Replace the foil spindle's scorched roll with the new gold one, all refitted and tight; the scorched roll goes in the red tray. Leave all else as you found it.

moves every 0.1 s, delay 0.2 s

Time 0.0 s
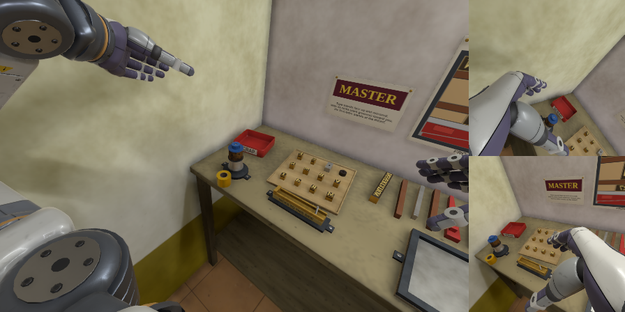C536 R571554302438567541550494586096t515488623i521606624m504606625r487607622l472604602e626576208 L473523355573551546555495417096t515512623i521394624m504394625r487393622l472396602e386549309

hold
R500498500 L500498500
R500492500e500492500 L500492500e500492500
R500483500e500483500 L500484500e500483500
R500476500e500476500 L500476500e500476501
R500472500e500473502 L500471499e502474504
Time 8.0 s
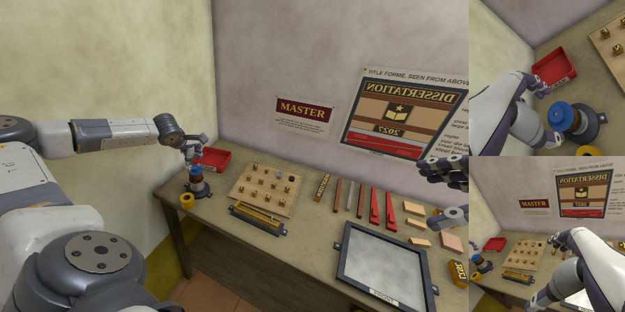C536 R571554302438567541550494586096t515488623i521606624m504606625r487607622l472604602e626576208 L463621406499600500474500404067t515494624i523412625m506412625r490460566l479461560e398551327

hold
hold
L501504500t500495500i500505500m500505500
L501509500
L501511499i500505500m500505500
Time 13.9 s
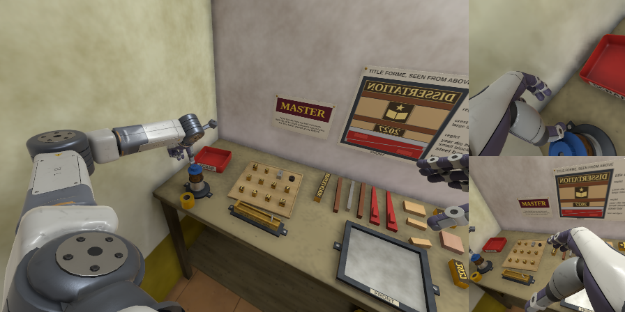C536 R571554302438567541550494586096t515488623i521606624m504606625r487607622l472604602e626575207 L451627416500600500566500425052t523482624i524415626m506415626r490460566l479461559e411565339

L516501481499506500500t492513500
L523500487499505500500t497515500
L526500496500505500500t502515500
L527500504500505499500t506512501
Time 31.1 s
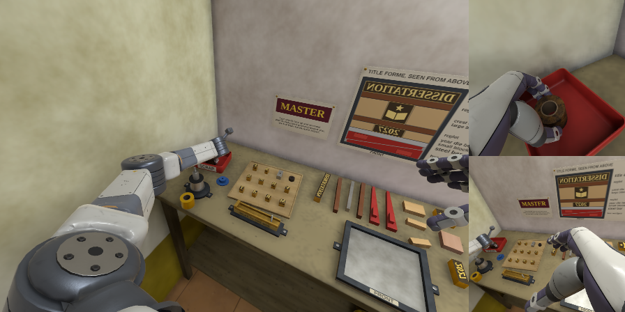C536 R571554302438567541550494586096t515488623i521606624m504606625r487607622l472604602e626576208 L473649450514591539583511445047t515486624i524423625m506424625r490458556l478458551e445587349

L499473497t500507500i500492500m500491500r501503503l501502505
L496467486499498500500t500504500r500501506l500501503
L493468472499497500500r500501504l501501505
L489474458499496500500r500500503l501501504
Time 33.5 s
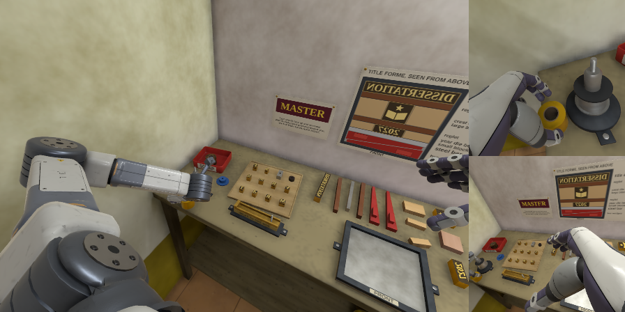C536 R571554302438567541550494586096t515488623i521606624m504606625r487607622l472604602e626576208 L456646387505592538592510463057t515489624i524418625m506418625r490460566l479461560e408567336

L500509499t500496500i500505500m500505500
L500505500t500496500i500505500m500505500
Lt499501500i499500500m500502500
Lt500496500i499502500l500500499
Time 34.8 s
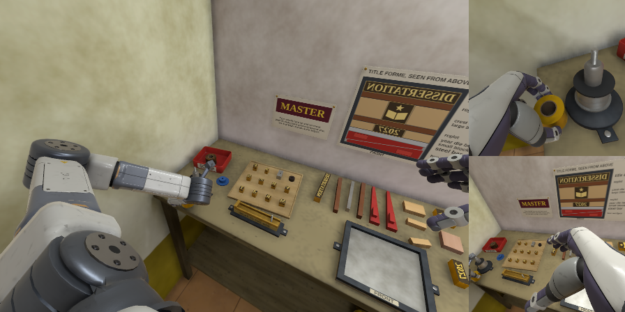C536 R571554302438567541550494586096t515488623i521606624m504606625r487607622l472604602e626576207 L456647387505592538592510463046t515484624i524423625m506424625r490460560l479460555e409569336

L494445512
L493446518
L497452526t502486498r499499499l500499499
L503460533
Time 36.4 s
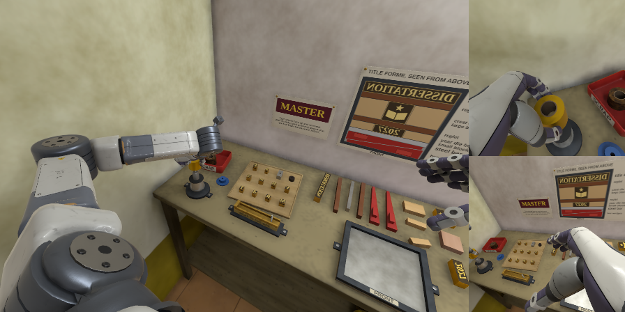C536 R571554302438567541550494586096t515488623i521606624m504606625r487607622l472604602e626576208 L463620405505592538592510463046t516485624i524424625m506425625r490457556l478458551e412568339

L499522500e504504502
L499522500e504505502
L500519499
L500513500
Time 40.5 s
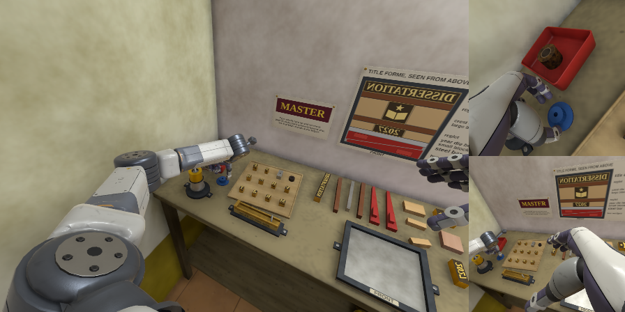C536 R571554302438567541550494586096t515488623i521606624m504606625r487607622l472604602e626576208 L489647419500600500569500428045t515484624i524424625m506424625r490460566l479461560e441585349

L500508500t500496500i500505500m500505500
L500506500t500496500i500505500m500505500
L500505500t500495500i500505500m500505500
Lt500495500i500505500m500505500
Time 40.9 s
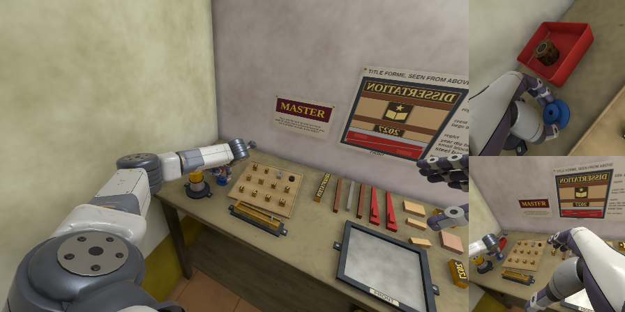C536 R571554302438567541550494586096t515488623i521606624m504606625r487607622l472604602e626576208 L489651419500600500569500428034t515479624i524430625m506430625r490460566l479461560e442586349

Lt500495500i500505500m500505500
Lt499500500i500505500m500501500
Lt500496499i499502499m500502499
Lt501487497i499504499m500505498r500500498l500500498
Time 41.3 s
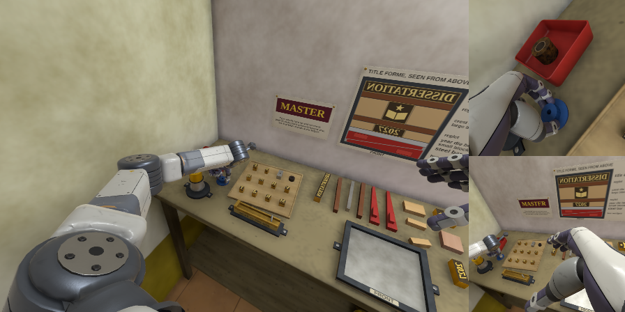C536 R571554302438567541550494586096t515488623i521606624m504606625r487607622l472604602e626576208 L488653419500600500569500428024t515475625i524436626m506435626r490460566l479461560e442587349

L500498500t502480495i498506498m500508497r500500497
L500487500t501485496i499506498m500506497r500500497l501500497
L499473499t501485496i499508498m500508497r500500497
L496458498r500500497l501499498
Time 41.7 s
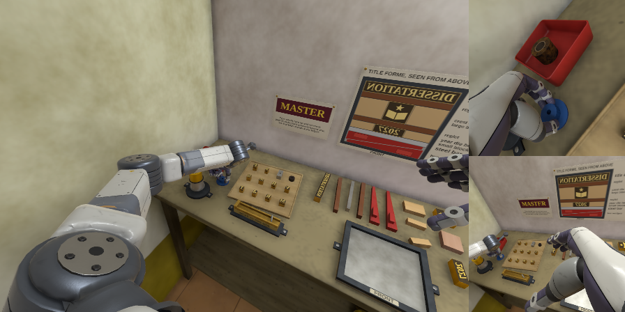C536 R571554302438567541550494586096t515488623i521606624m504606625r487607622l472604602e626576208 L489652419500600500569500427022t515473624i524436626m506436625r490460564l478461558e442586349

L492449496r500500497l501499498
L487445493t501484496m499509497r500500497l500500498
L480447489t502483495i498508497l500500498
L471454485t502481494i498509497m499510496r500499497l500500498
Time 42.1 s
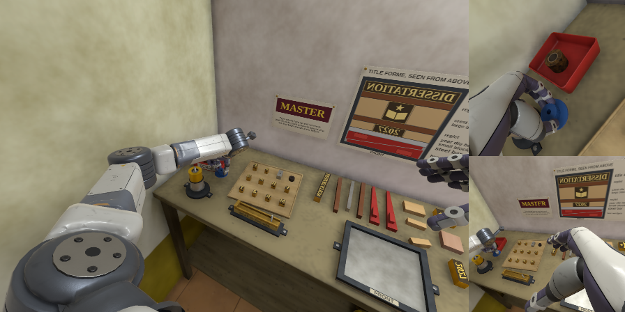C536 R571554302438567541550494586096t515488623i521606624m504606625r487607622l472604602e626576208 L487638418500600501569500427022t515473624i524437626m507436625r490460561l479460555e438581350

L464462481t502480494i498510497m500511496l500499498
L459477478i499510497l500499498
L458492478r499499499
L469507484l500499499
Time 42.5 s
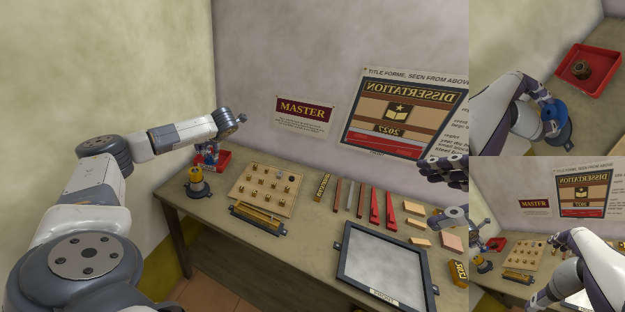C536 R571554302438567541550494586096t515488623i521606624m504606625r487607622l472604602e626576208 L476618413500600501569500427021t515473624i523437625m506436625r490459558l479460553e425571346

L484515491
L495513497r500499499
hold
hold
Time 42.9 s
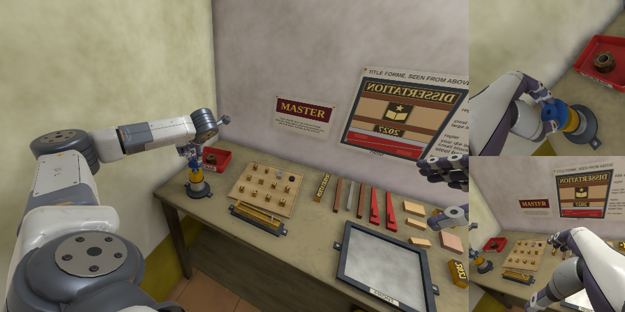C536 R571554302438567541550494586096t515488623i521606624m504606625r487607622l472604602e626576208 L464619406500600501569500427021t515473624i524437625m507436626r490458557l478458551e413565340

hold
L499500500
L499502500
L499503500
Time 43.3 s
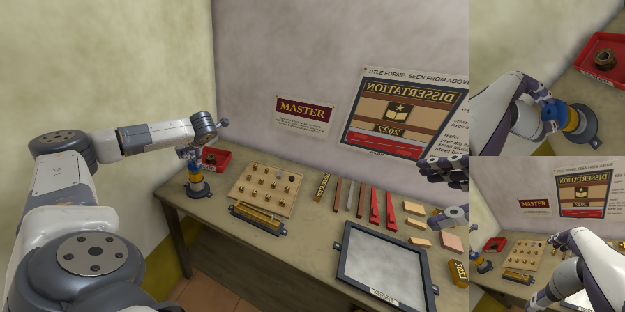C536 R571554302438567541550494586096t515488623i521606624m504606625r487607622l472604602e626576208 L463620406500600500569500428021t515473624i524437625m507436626r490458556l478458551e412565340

L500503500
L500503500
L500503500
hold
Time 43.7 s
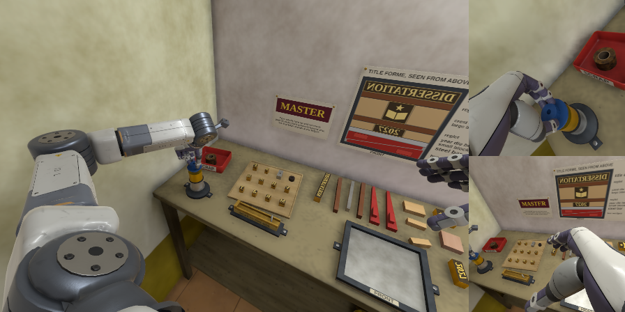C536 R571554302438567541550494586096t515488623i521606624m504606625r487607622l472604602e626576208 L463621406500600500569500427021t515473624i524437625m507436626r490458556l478458551e412565340

hold
hold
L500503500
L500506500
L500507500
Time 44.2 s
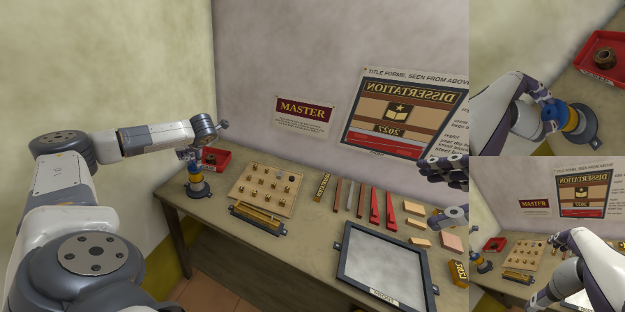C536 R571554302438567541550494586096t515488623i521606624m504606625r487607622l472604602e626576208 L463622406500600500569500427021t515473624i524437625m507436626r490458556l478458551e412565340

L500505500500502500500t503480494m499511495r500499500
L500502500500508500500
L500500500500517500500
L500500501500530500500
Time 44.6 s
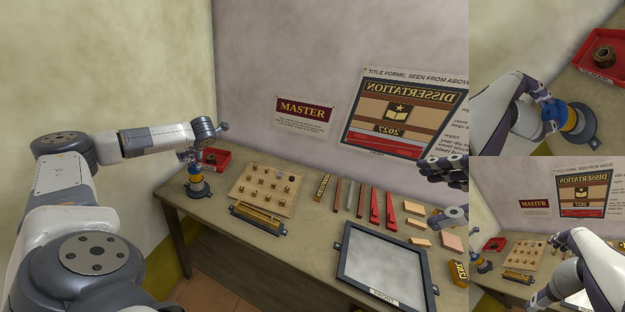C536 R571554302438567541550494586096t515488623i521606624m504606625r487607622l472604602e626576208 L463624406500600500568500427021t516473624i524437625m507436625r490458556l478458551e412566340

L500501501500541500500
L500501500500547500500
L500500500500546500500
L500500501500530500500
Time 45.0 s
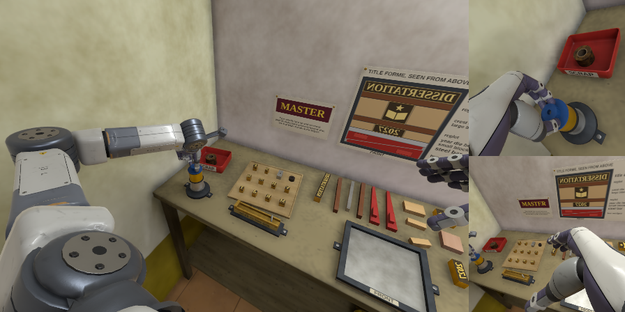C536 R571554302438567541550494586096t515488623i521606624m504606625r487607622l472604602e626576208 L463624406500600500537500407021t518473624i524437625m506437625r490457556l478458551e406560335

L500500501500513499500t499480494m499509497
hold
hold
Lt498479494
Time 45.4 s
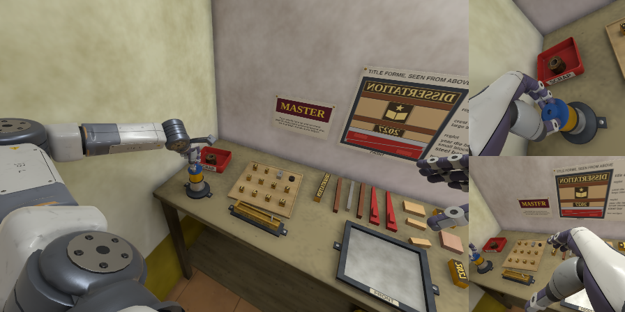C536 R571554302438567541550494586096t515488623i521606624m504606625r487607622l472604602e626576208 L463624406500600500494500400021t518473624i524437625m506438625r490457556l478458551e400553330

Lt499489497i499505498m500504498
Lt501500500i500501500m501500500
Lt500502500i500498500m500498500
Lt500504500i500496500m500496500
L501500500t499509500i500488500m499488500r500501502l500501501
Lt498520499i500480500m500480500r500500504l500500503
Lt497513500r500501504l500501503
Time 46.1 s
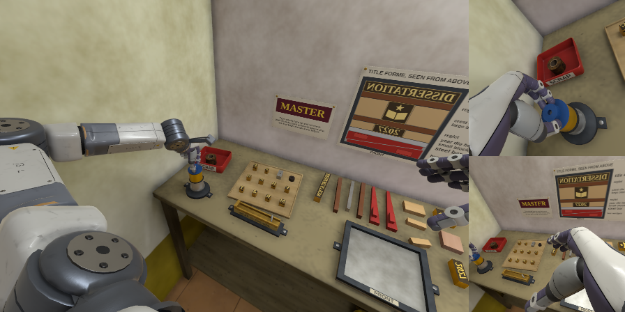C536 R571554302438567541550494586096t515488623i521606624m504606625r487607622l472604602e626576208 L463624406500600500494500400026t518477625i524435625m506435625r490457556l478458551e400553329

L500500500l501502506
Lt499500500r500503504
Lr500502504l500500503
Lt500499500r500501504l500500502
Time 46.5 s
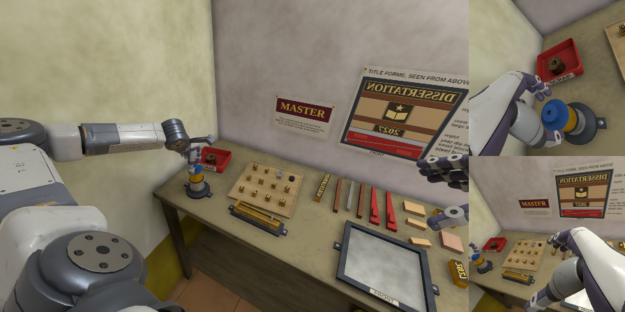C536 R571554302438567541550494586096t515488623i521606624m504606625r487607622l472604602e626576208 L463624406500600500494500400061t516492625i524416625m506416625r490458560l478460555e400553329

L500500501
L500502501r500500502
L501507502
L496509506500499500500
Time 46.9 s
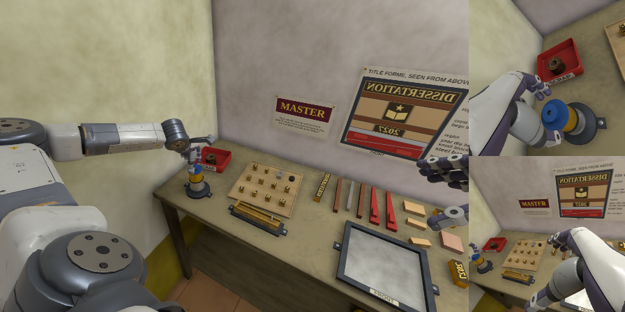C536 R571554302438567541550494586096t515488623i521606624m504606625r487607622l472604602e626576208 L463624406500600500494500400061t515491625i524415625m506416625r490460565l478460559e400553329

L487506513500496500500
L481503519500494501500
L482502522500494501500t498494500
L489503524500494500500t498489500
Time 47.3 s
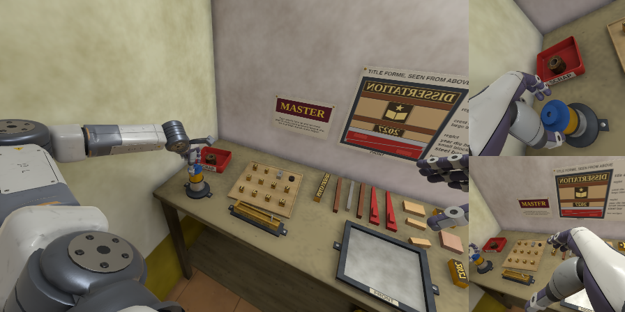C536 R571554302438567541550494586096t515488623i521606624m504606625r487607622l472604602e626576208 L462626409500600500496500400066t517497624i524415625m506416625r490460566l478461559e401554331

L498503525501493500500t501487500
L508502523501493500500t504487500
L516501517501494500500t507489501
L522501509501494500500t509493501
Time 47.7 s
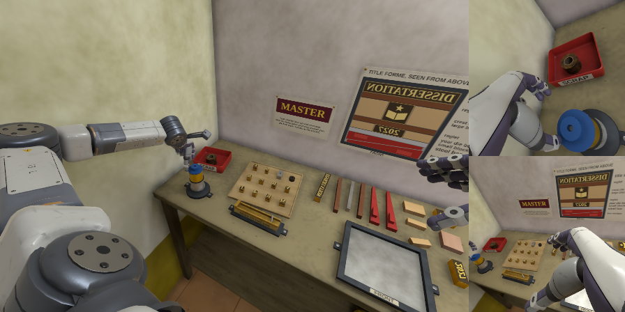C536 R571554302439567541550494586096t515488623i521606624m504606625r487607622l472604602e626576208 L457627417500600499505499400065t509495623i524415625m506416625r490460566l478461559e404558333

L524501500501493500500t510498501
L522501492500493500500t509503501
L517500484500493500500t506507501
L509500478500493500500t503509501
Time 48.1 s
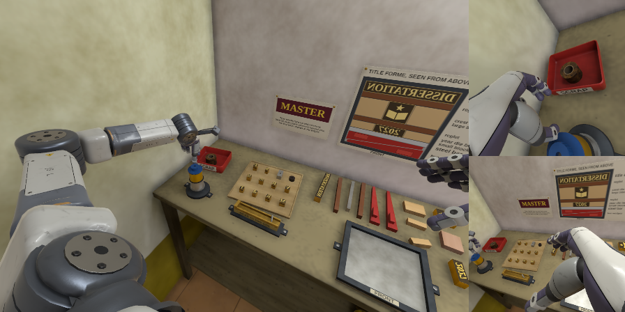C536 R571554302439567541550494586096t515488623i521606624m504606625r487607622l472604602e626576207 L463627421500600500513500401050t514480624i524415625m506416625r490460566l478461559e409564337

L500500476500493500500t500512501
L490500478500493500500t496513500
L483501481500494500500t493512500
L478501487500494500500t491509499
